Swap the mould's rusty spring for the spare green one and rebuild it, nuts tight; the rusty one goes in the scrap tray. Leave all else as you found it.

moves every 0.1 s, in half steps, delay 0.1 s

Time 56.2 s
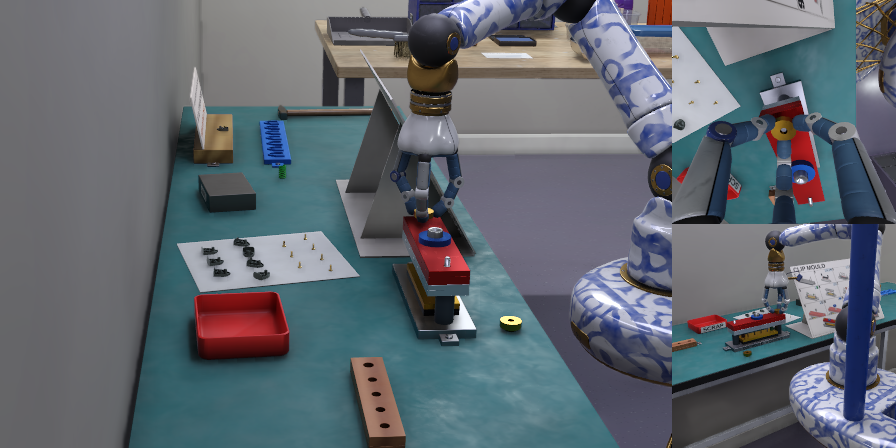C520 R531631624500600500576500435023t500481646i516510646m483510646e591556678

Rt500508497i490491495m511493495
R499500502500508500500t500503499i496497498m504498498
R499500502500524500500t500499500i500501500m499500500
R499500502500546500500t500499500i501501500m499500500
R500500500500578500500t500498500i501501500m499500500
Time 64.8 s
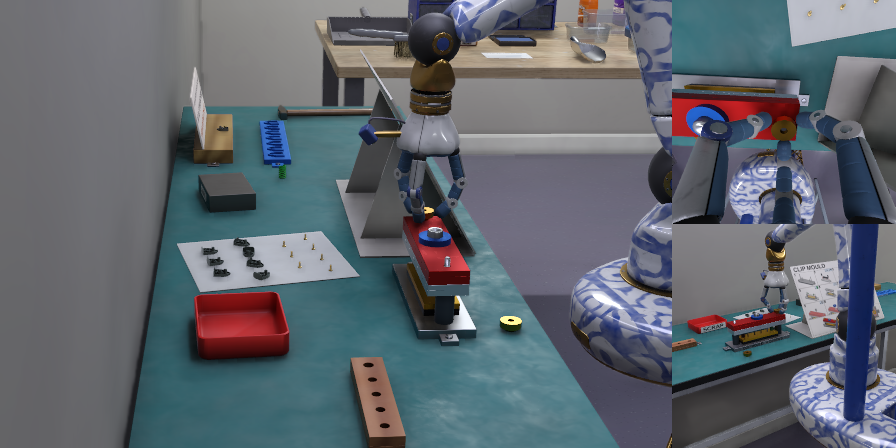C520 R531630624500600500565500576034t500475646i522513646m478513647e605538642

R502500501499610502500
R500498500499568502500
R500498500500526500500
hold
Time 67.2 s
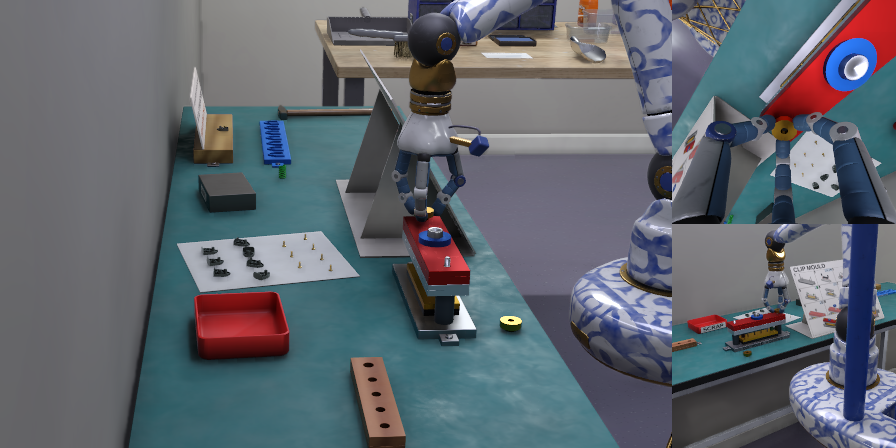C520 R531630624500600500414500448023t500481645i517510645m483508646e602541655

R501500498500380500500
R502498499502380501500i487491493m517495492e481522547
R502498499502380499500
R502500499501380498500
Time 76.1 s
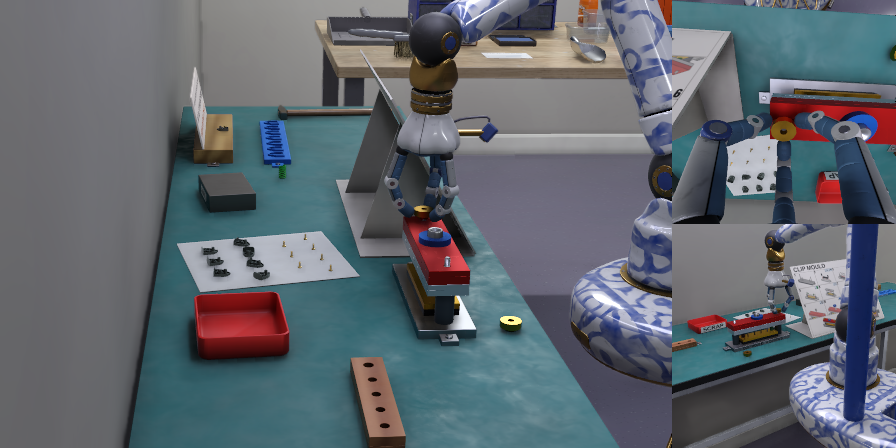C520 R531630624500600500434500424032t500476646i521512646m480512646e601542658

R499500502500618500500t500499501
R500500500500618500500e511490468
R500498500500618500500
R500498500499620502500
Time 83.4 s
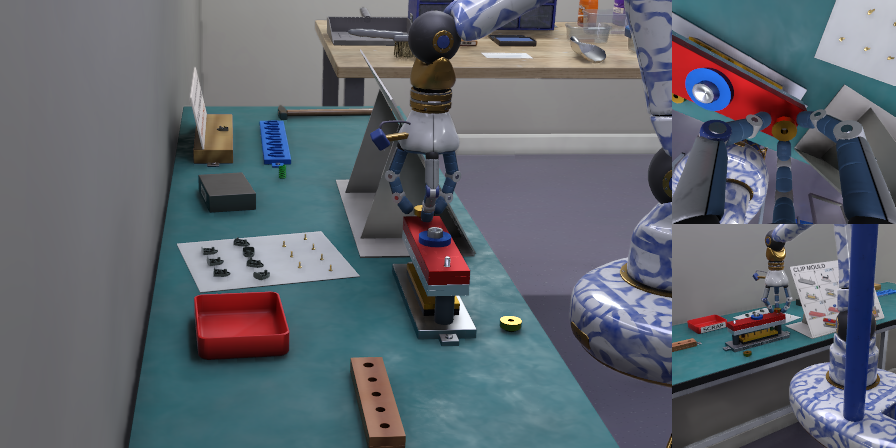C520 R531630624500600500515500599035t500474646i522512647m478513647e605538642

R500498500500618500500m499500500
R500498500500618500500
R500500500500610500500
R500500500500570500500
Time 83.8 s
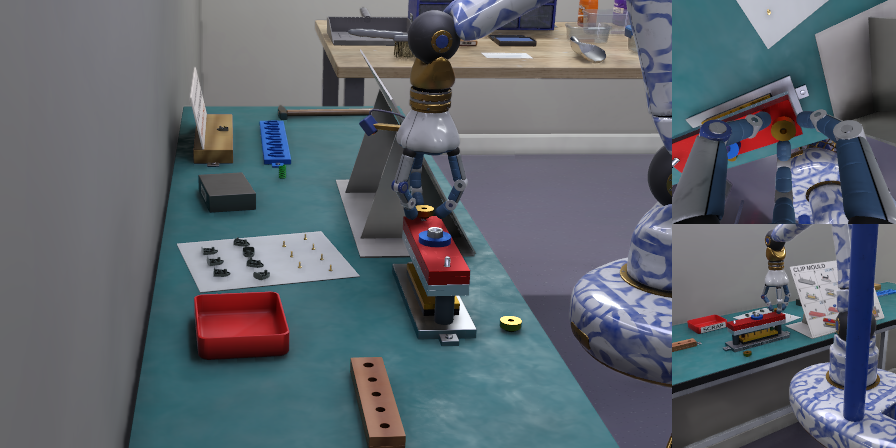C520 R531630624500600500585500553035t500474646i522512647m478513647e606538640

R502500501500524500500
hold
R500500500500500500500
hold
Rt500502500i497499500m503499500
R501500498500498500500t500504500i496498500m505497500
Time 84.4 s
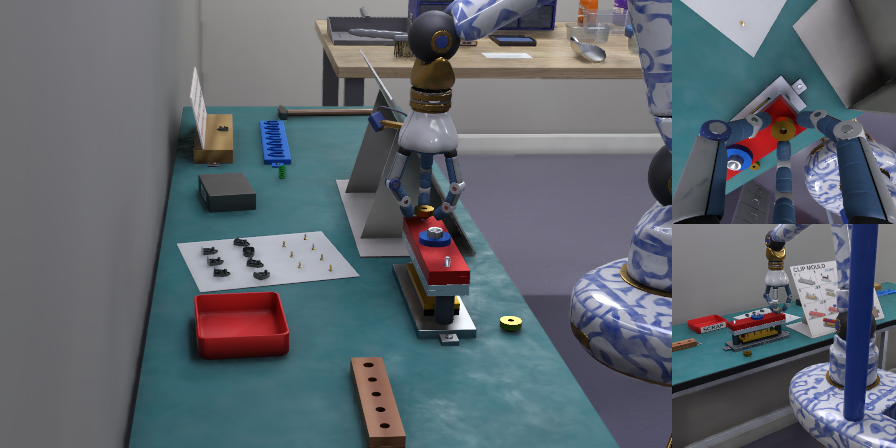C520 R531630624500600500590500543035t500475646i522512647m478513647e606537640

R500500500500494500500t500504500i496498500
R500500500500478500500t500501500i499499499m502499499
R500500500500456500500t500504498i494497497m506497497
R500500500500422500500t500508497i489494495m511494495e499500512
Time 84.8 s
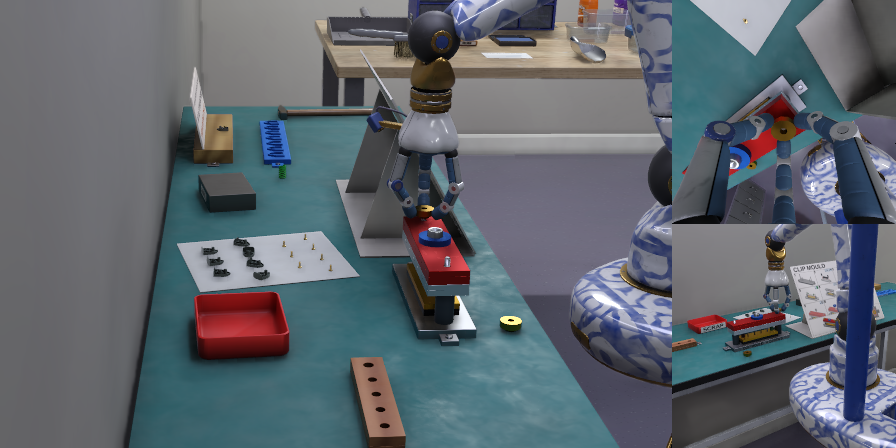C520 R531630624500600500585500553027t500478646i519511646m482510647e606538640

R500498500500394500500t500511495i485492493m515492492
R500498500500384500500t500512495i485491493m516492492
R500498500502380501500i486491493m516493492
R500498500500380500500
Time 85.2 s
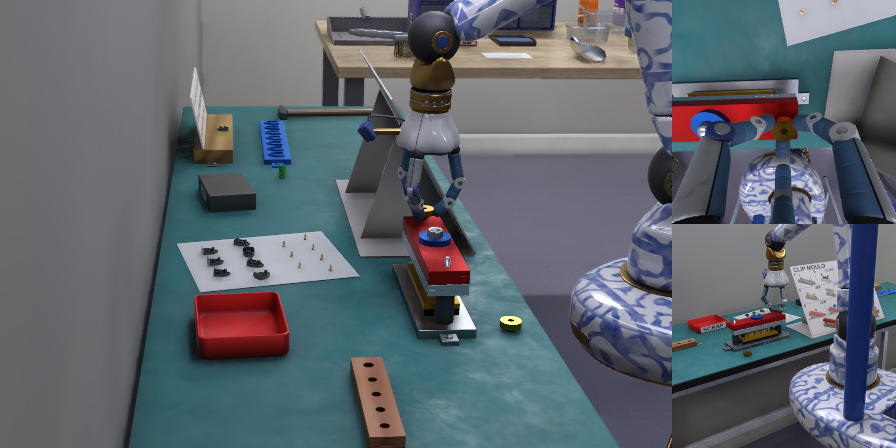C520 R531630624500600500513500599023t500480645i516510646m483508646e605538642

R500498500500380500500e497502518
R500498500500382500500i487490492
R500498500500382500500
R500498500500380500500
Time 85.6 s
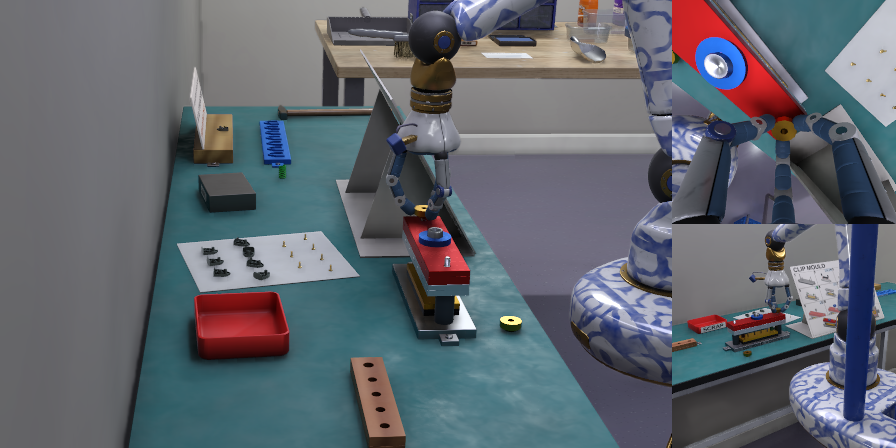C520 R531630624500600500439500579023t500480645i516510646m483508646e605538645

R500498500502380501500e494506521
R500498500502380501500i487490493m517494492
R500498500500380500500
R500500500500380500500
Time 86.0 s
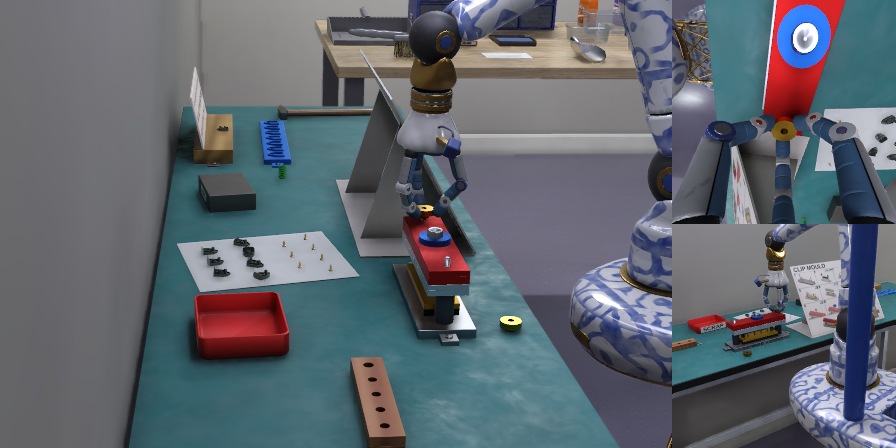C520 R531630624500600500401500490023t500480645i517510646m483509646e604539650

R500500500500382500500e489510532
R501498498502382501500
R501500498502382501500
R501500498502380499500e481522547
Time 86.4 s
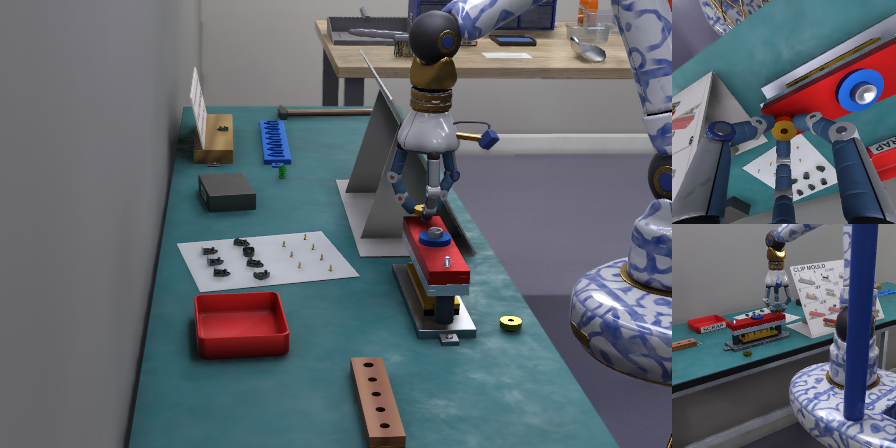C520 R531630624499600500436500423023t500480646i517510646m483509646e602541657

R500498500501380498500
R500500500500380500500
R501500498500380500500
R501498498500382500500e471538554
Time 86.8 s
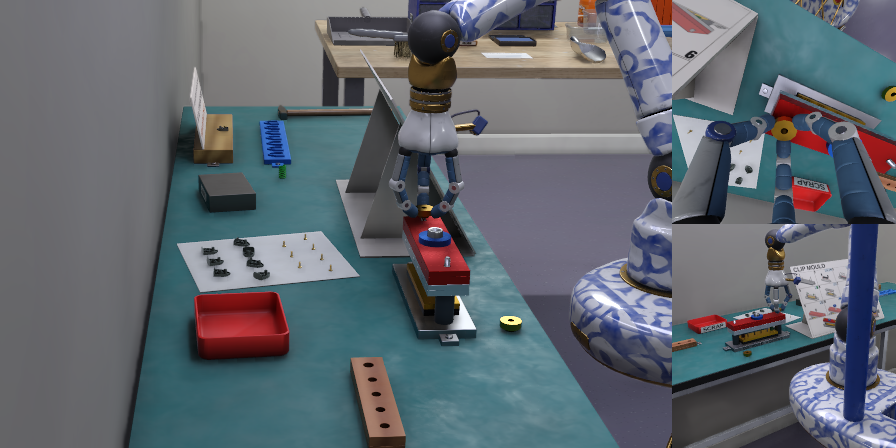C520 R531629624500600500532500405023t500480646i517509646m483509646e597547668

R501498498502390501500
R500496500502430501500
R500494500500474500500
hold
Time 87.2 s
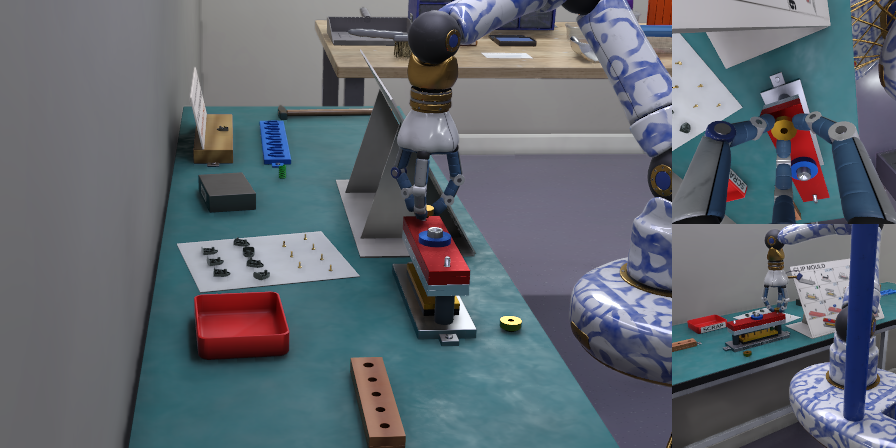C520 R531629624500600500576500434023t500480646i517509646m484509646e593553674

R502494501
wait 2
R500500500
hold
Rt500511495i485491491m515494492
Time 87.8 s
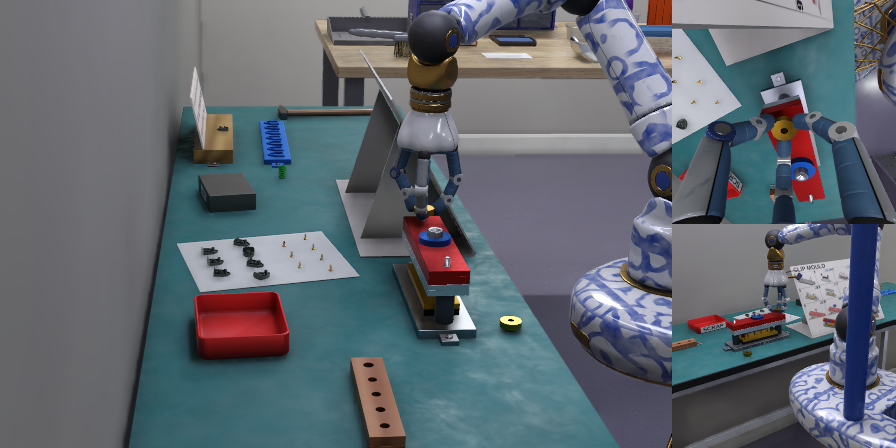C520 R531629624500600500575500434023t500480646i517509645m484509646e593553674

R502498501
R500500500
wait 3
R500496500500502500500t500508497i489494495m511495495
R500492500500506500500t500502499i497498499m503499499
R500494500500522500500t500499500i501500500m499500500
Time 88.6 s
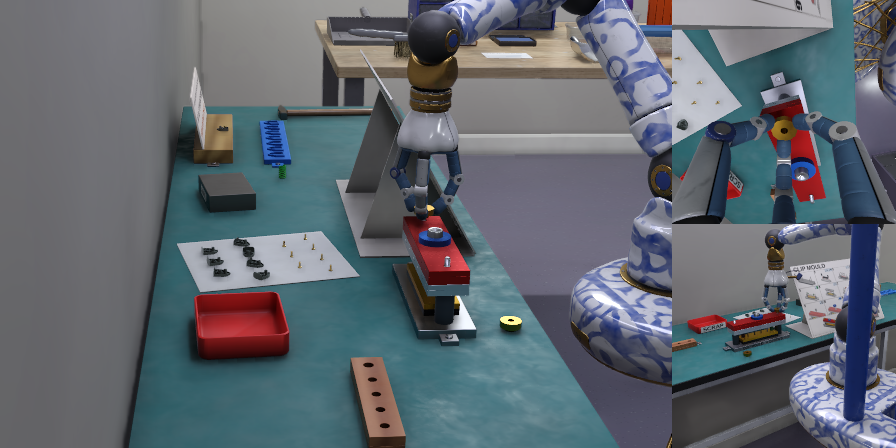C520 R531629624500600500574500433024t500479646i518510646m483510646e594552674

R502496501500544500500t500499500i501500500m499500500
R502496501500576500500t500498499i501501499m499500499
R500498500500604500500t500498499m499500499
R500500500498616499500t500499500m499500499
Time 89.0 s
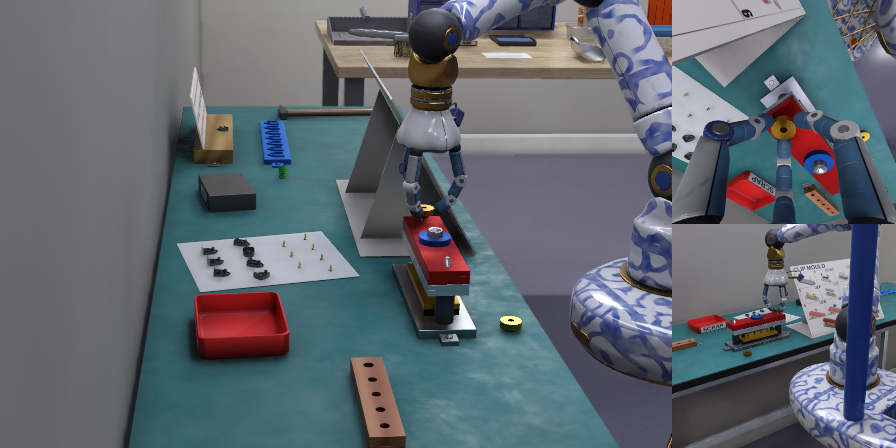C520 R531629624500600500518500402029t500477645i520510645m481511646e598547667

R500500500498618499500e521474454
R500500500500620500500i501501500m498501500
R500500500500620500500t500499500
R500500500500618500500e514484462
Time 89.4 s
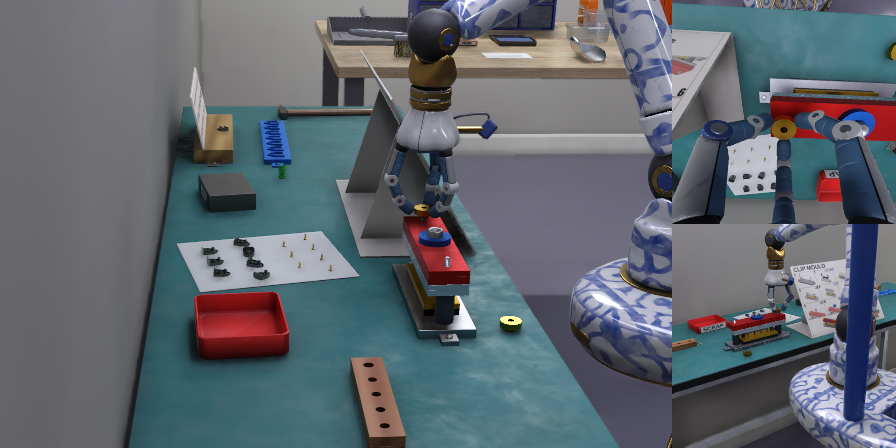C520 R531629624500600500443500417030t500477646i520511645m480512646e602541656

R499500502500618500500t500499501i501501501
R500500500498620499500t500499501i501501501m499501501
R501500498499618502500i501501501
R500500500500620500500t500499500
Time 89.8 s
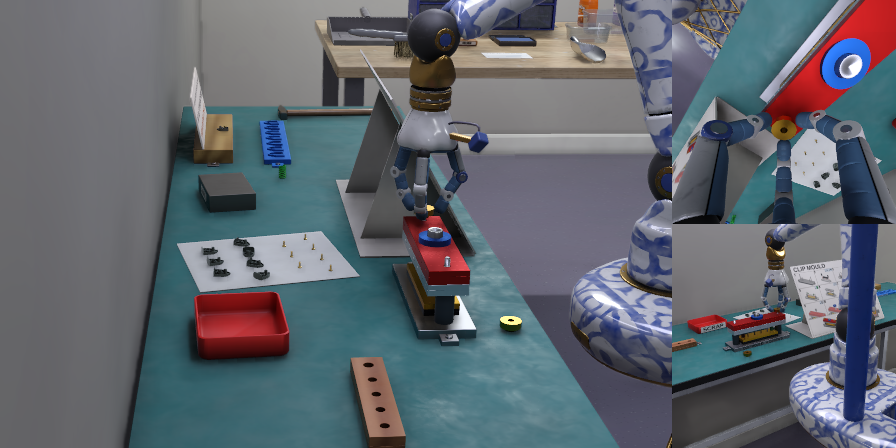C520 R531629624500600500400500492033t500475647i521512646m479512646e604539649

R499500502498620499500e504496485
R499500502498618499500
R500500500500618500500
R501500498500620500500
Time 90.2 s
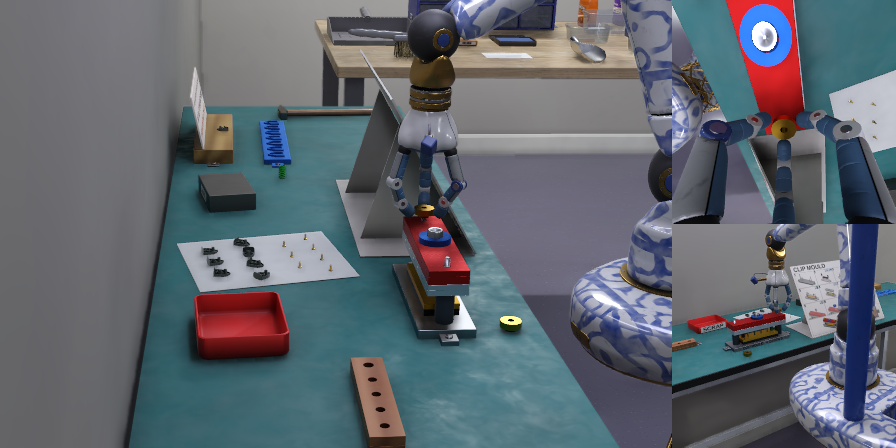C520 R531629624500600500431500573034t500475646i522512647m478513647e605538645

R500500500500620500500
R500500500500620500500
R500500500500618500500e504498495
R500500500499620502500
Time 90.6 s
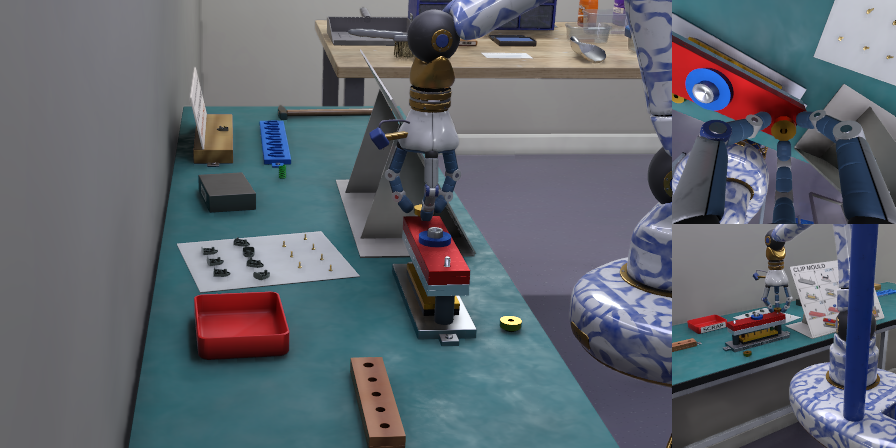C520 R531629624500600500515500599034t500475646i522512647m478513647e605538642

R500500500500618500500
R501500498498618499500
R500500500500612500500
R502500501500572500500
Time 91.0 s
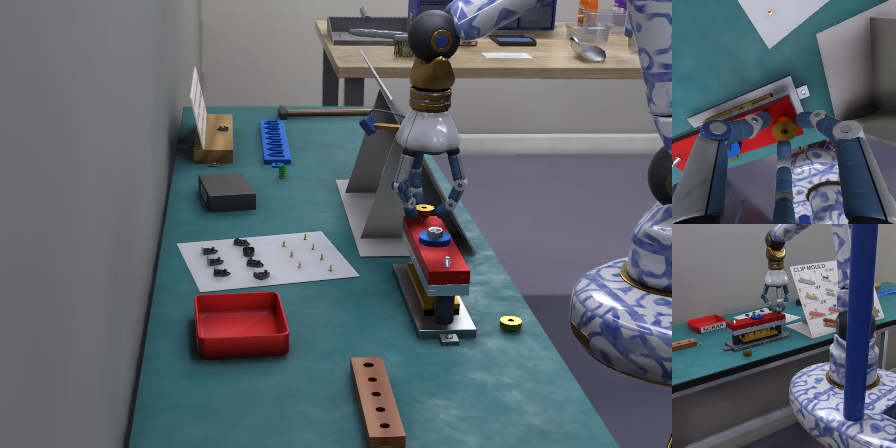C520 R531629624500600500585500553034t500475646i522512647m478513647e606537640

R500500500
hold
R500500500500500500500
hold
Rt500502500i498499500m503498500
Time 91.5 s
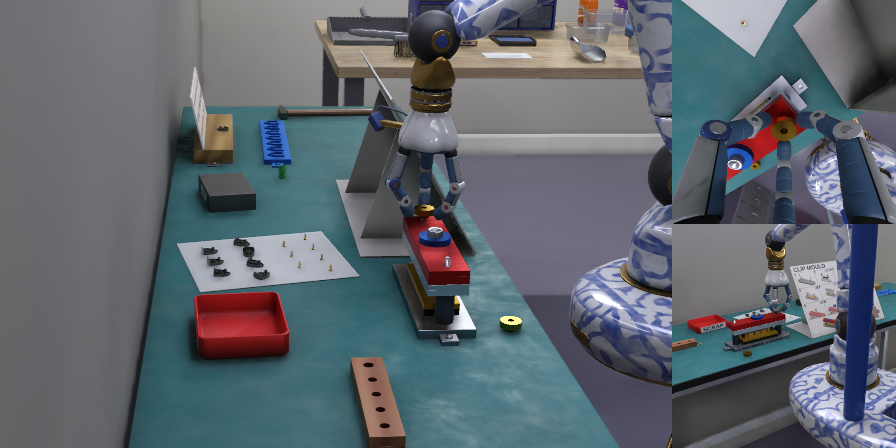C520 R531629624500600500591500542034t500475646i522512647m478513647e606537640

R499500502500498500500t500505500i496498500m504497500
R500500500500492500500i496498500
R500498500500476500500t500502500i497499499m503498499
R500498500500456500500t500504498i493496497m508496496
R500500500500424500500t500506497i491494495m509495495
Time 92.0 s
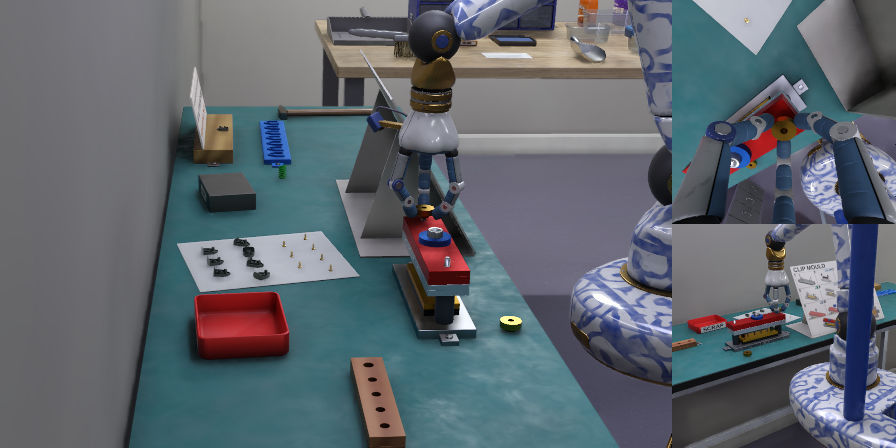C520 R531629624500600500584500554027t500479647i518511647m482510647e606537640

R500500500502396501500t500507497i491493495m510495495e498502514
R500498500502384501500t500508497i490493495m511494495
R500498500500382500500t500509496i488492494m511493494
R500500500500380500500t500510495i487492493m512492494
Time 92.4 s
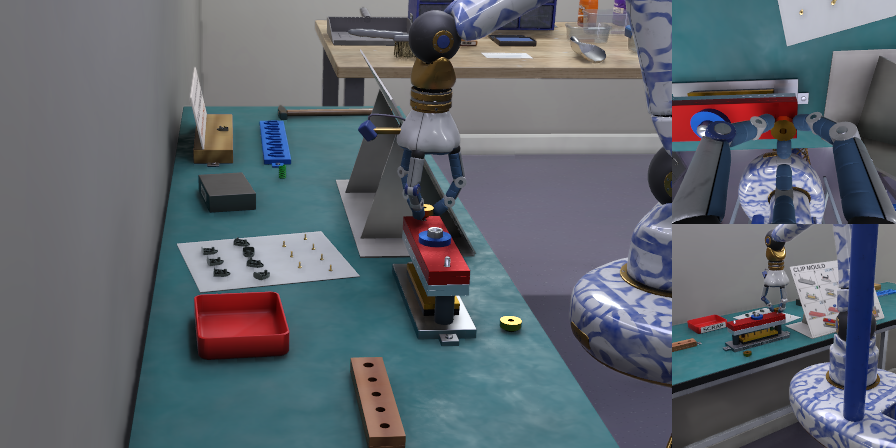C520 R531629624500600500523500597023t500479646i517510646m484510645e605538642

R500500500500380500500t500511495i486491492m513492493
R500498500500382500500e496502515
R500498500500382500500i486492493
R500500500500380500500
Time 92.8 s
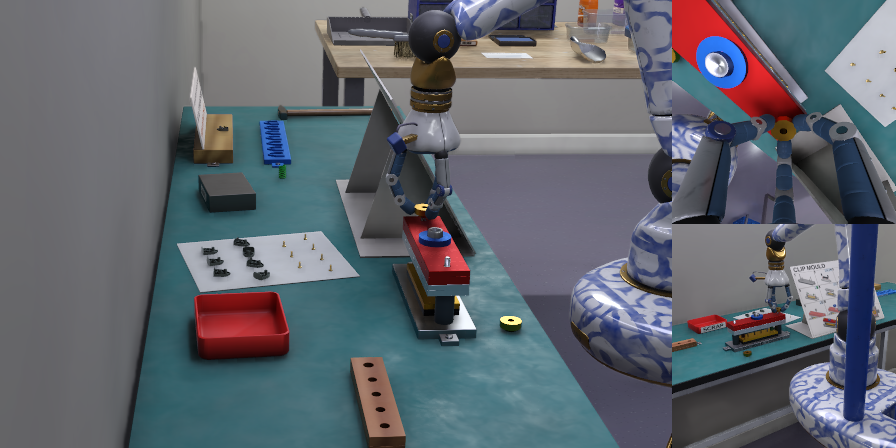C520 R531629624500600500431500572023t500480645i517510645m484510645e605538645

R500500500502380501500e495504519
R500500500502382501500i487491493m512491493
R500500500500380500500
R500500500500382500500e493508527
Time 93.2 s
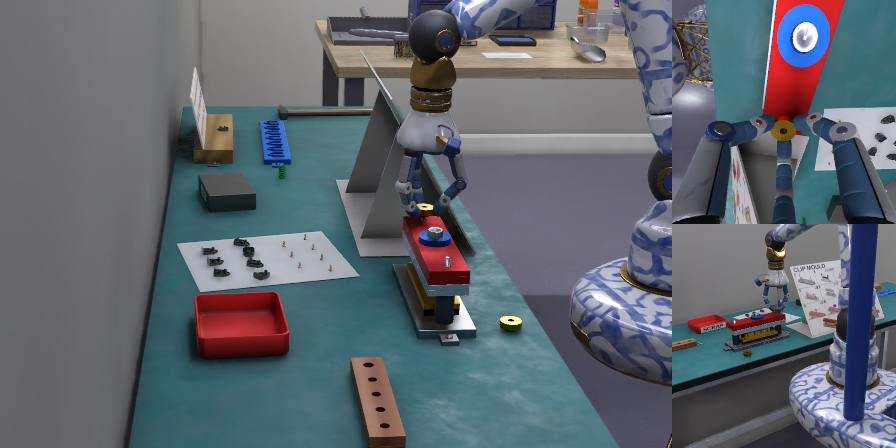C520 R531629624500600500400500501023t500480645i517510645m484510645e604539649

R502498501502380501500
R502498501502380501500
R502500501502380499500e485516541
R500500500501380498500
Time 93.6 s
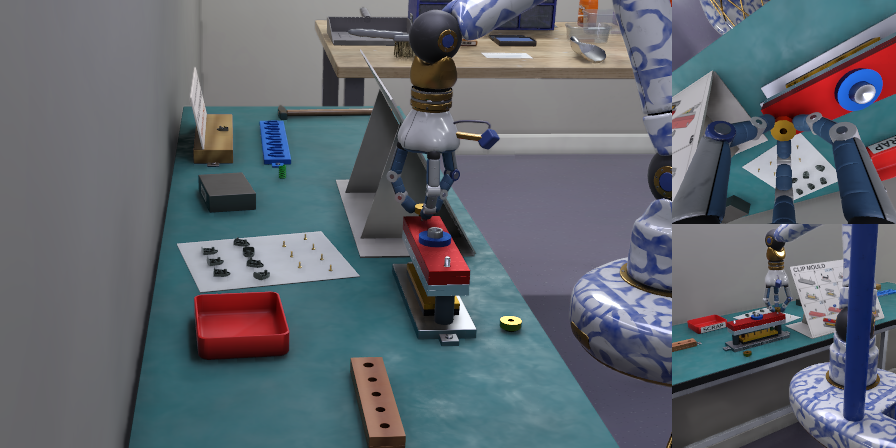C520 R531629624499600500437500422023t500480645i517510645m484509645e602541657

R499500502501382498500
R502498501500382500500e480526551
R502498501500382500500
R499500502500380500500
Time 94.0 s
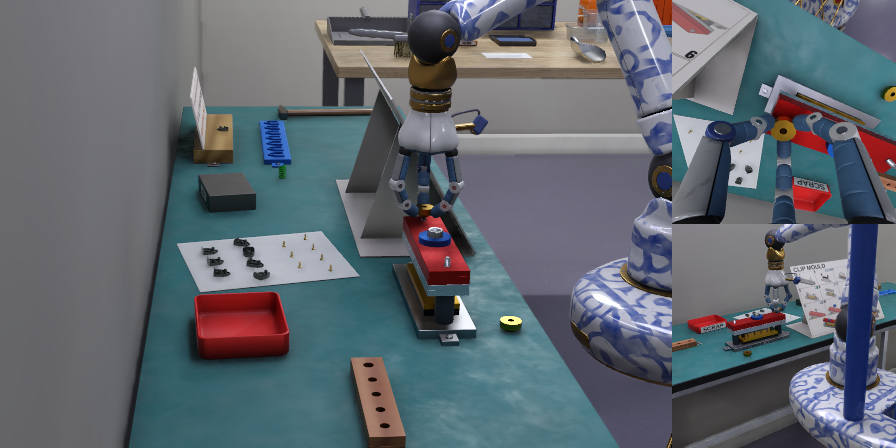C520 R531629624500600500532500405023t500480646i516510645m484509645e597547667

R500500500502390501500
R499496502502430501500
R499494502
R500494500m512490493
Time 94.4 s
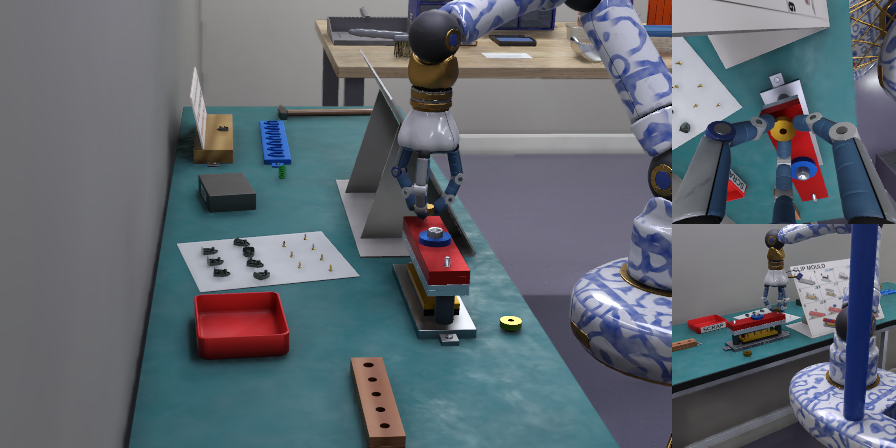C520 R531629624500600500576500435023t500480646i516510645m484509645e594552673

hold
R500500500500500500500t500509496i490492494m509492495
R500500500t500507497i492493496m507493497
R500498500
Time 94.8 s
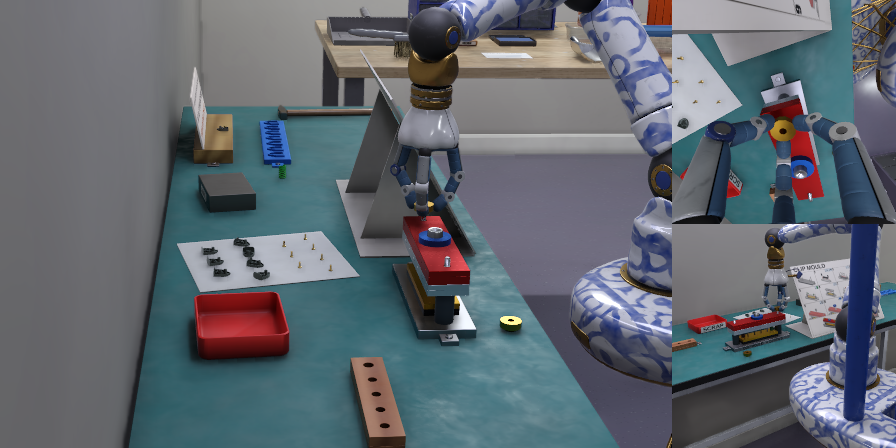C520 R531628624500600500576500435023t500480646i516510645m483509645e594551673

R502486501500502500500
R509476498500506500500
R535480493500514500500e534484499
R564490486498520499500
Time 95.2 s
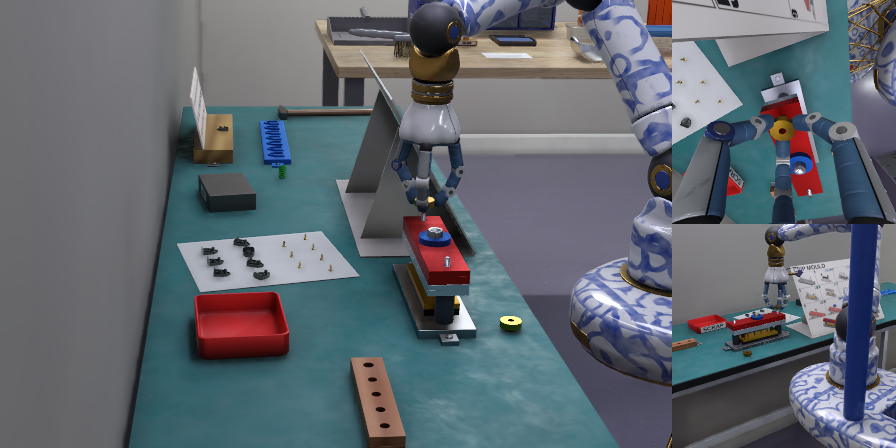C520 R533625624500600500574500432023t500479646i516510645m483508646e598549673

R583500485500524500500t500510496m510493495
R587512484500526500500t500511495i490492494m512492493
R572540486501528498500t500512495i488491494m513491493
R550566491499528498500
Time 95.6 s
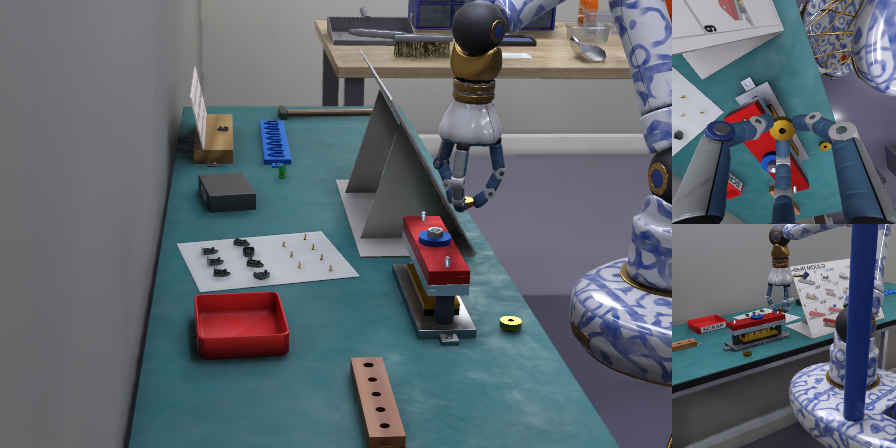C520 R551628620499600501558501418023t500479646i517509645m483508646e611544671

R526584495499528498500
R511588499498524499500i488492493
R501580498500514500500
R500568500500506500500
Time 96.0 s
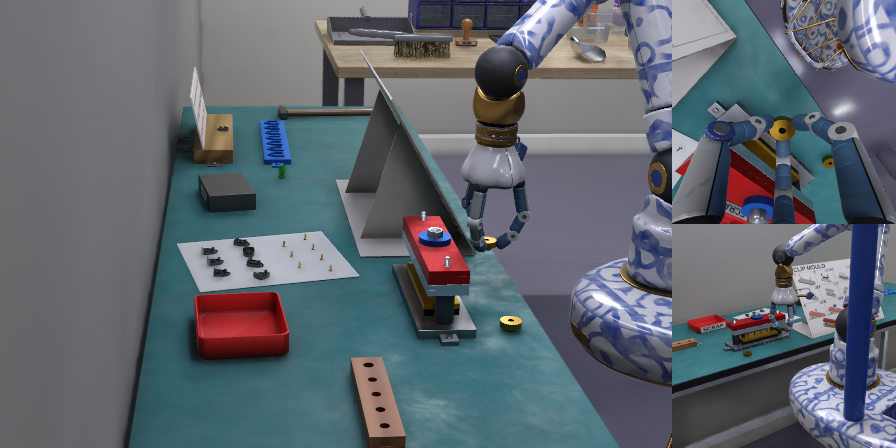C520 R555647620500600500543500410023t500479646i516509645m483508646e607543666

R500548500
R500530500
R500512500
Rt500511495i491493495m509493495
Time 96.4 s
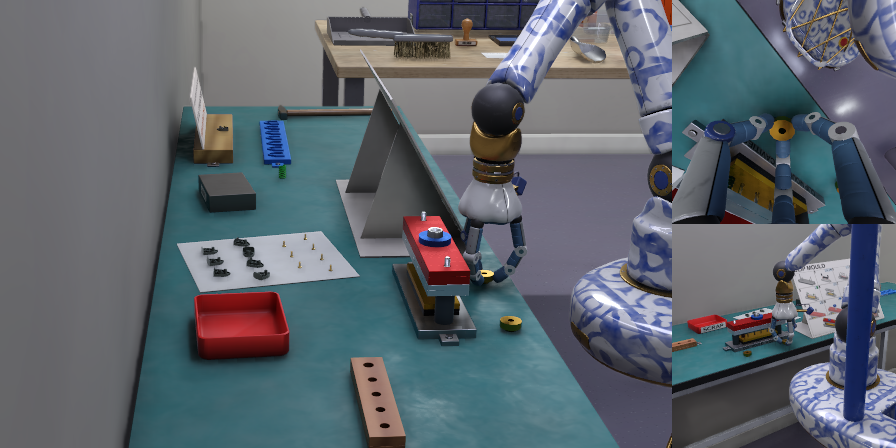C520 R555654619500600500543500410023t500479646i516509645m483508646e603544665

Rt500509496i494494496m507494496
hold
R500500500t500506497i495496497m505495497
R500500500500502500500t500502499i498498499m502498499
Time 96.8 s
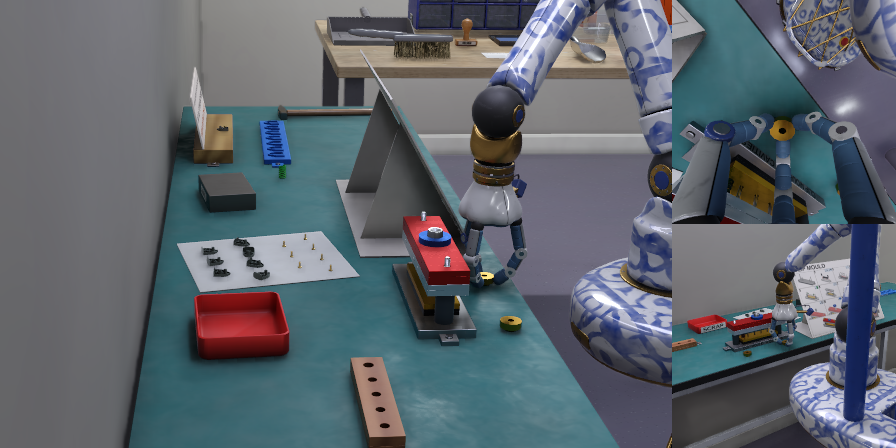C520 R555654619500600500543500410023t500479646i517509645m483508646e603544665

Rt500499500i500501500m499500500
R500500500500504500500t500499500i501501500m499501500
R500498500t500498500i501501500m499501500
R500484500500498500500t500498500i502501500m498501500
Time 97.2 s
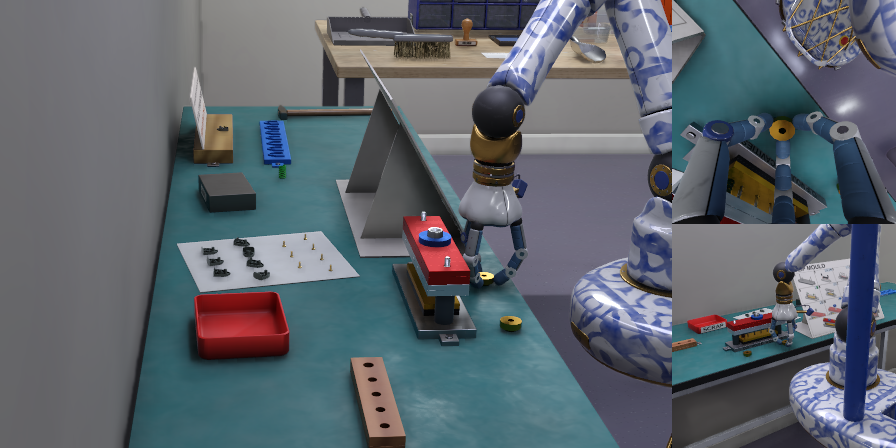C520 R555654619500600500541500409027t500477646i518510646m482509646e603543664

R500464500500496500500t500494500i505503500m494503500
R500438500500504500500t500489501i511506501m489507501
R500420500500520500500t500484501i515508501m485509501
R500414500500558500500t500482500i517510500m484511500
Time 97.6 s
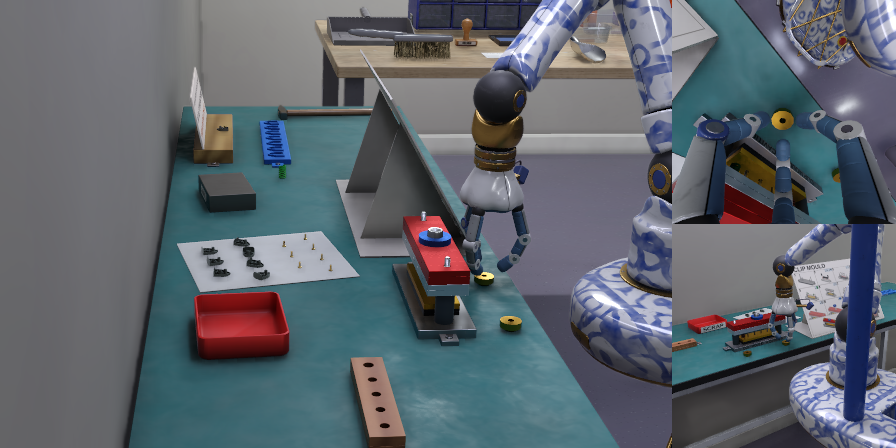C520 R555644620499600500539500408044t500468647i525514646m474514646e611541664

R495416496498592499500t500482500i517510500m483511500
R480424482499610498500i513508500m487508500
R466438472499608498500t500493500e518474397
R465464470501582498500e507482396
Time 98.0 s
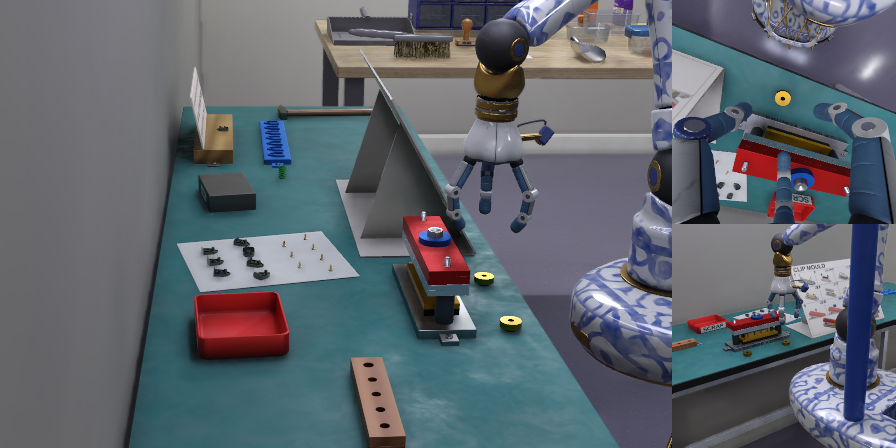C520 R551626616500600500463500407087t500448647i544526647m456526647e620535649

R473486478500550500500e498492425
R478494484499536502500
R478496484499534502500
R478498484500534500500
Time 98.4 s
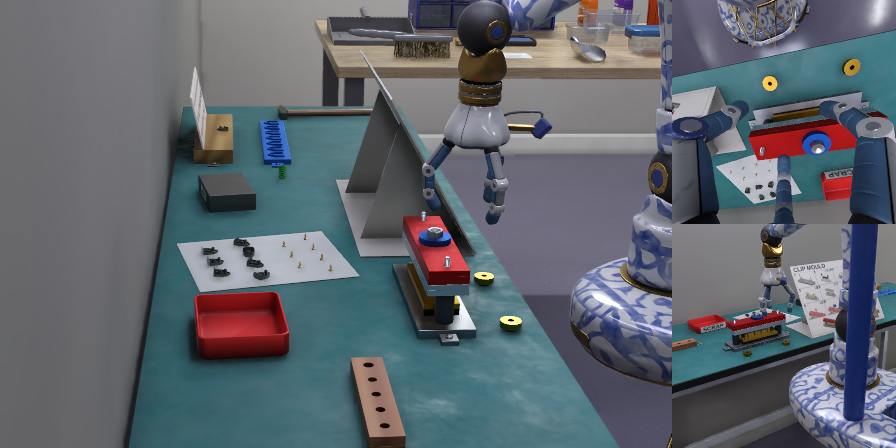C520 R546624613500600500438500422089t500447647i545526646m455526647e617535641

R478500484500534500500
R469498475499550502500
R452498462498580501500
R445498458498586499500
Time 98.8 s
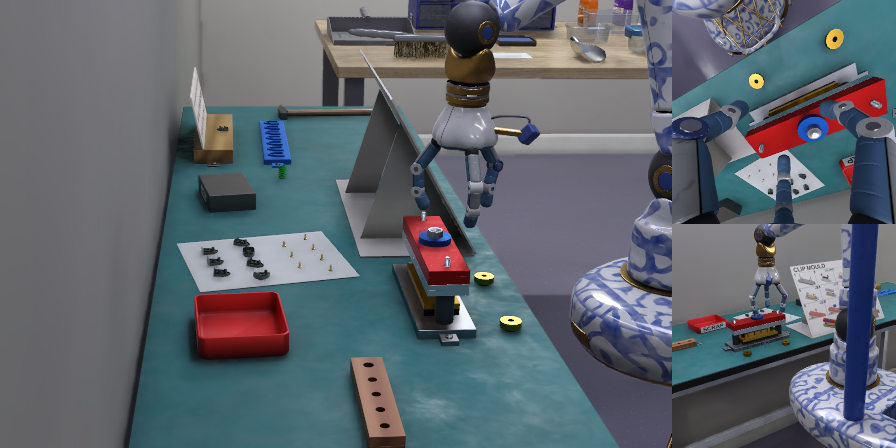C520 R538623607500600500410500456089t500447647i545526646m454526647e606538646

R456500465500568500500
R477500479499542502500
R492500492499518502500
hold
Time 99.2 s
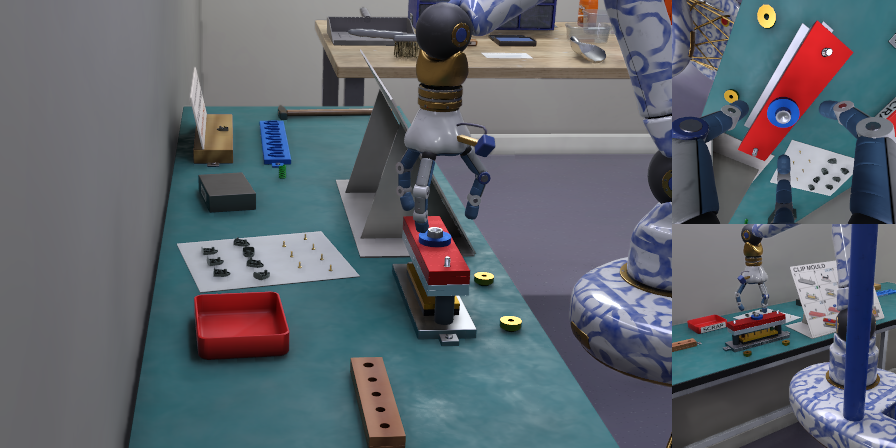C520 R532624602500600500401500490089t500447647i545526646m454526647e598540644

R500498500
R500498500
Rt500506500i515509500m484509500
hold
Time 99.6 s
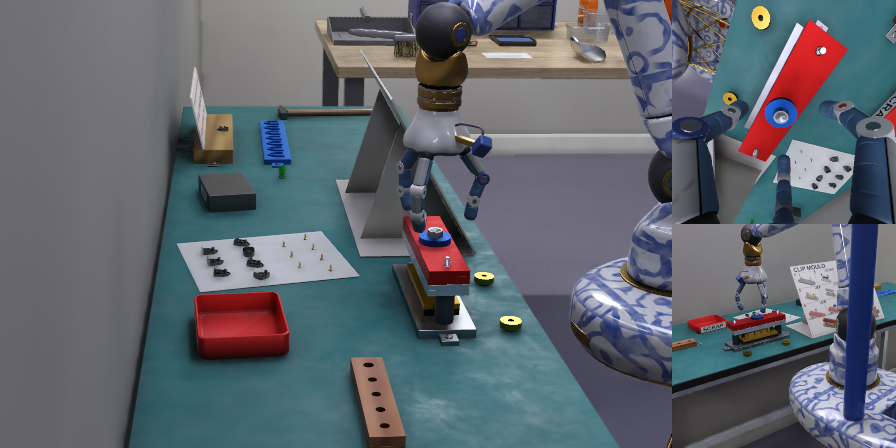C520 R532623602500600500401500490090t500447647i546527647m454526647e598540644

Ri514508500m486508499
Ri507504499
Ri504502500
hold
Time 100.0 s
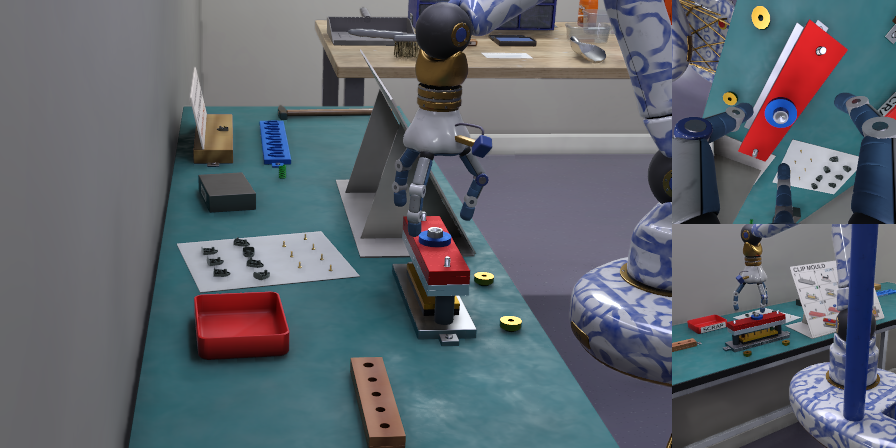C520 R532623602500600500401500489112t500453647i563537647m438536646e598540644

Rm499501500
hold
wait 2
R500516500
R500534500
